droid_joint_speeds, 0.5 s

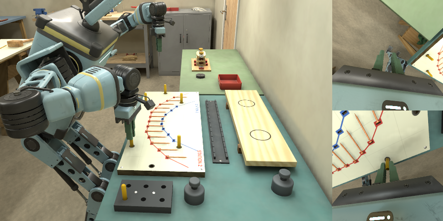R joints 141 82 -107 140 -85 90 -112, 334 -337 908, -1 0 -100, -19 -98 0, 10. L joints 142 81 -87 126 108 -108 68, 362 378 1023, -1 0 -100, 34 -94 0, 21. Torso joints 365. Base. Camera 531 -1129 1406, -8 89 -45, 100 8 -2

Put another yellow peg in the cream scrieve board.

[-0.04, 0.01, -0.02, 0.02, -0.06, -0.03, 0.01, 0.72, 0.00, 0.00, 0.00, 0.00, 0.00, 0.00, 0.00, 0.81, 0.000, 0.000, 0.000, 0.000]
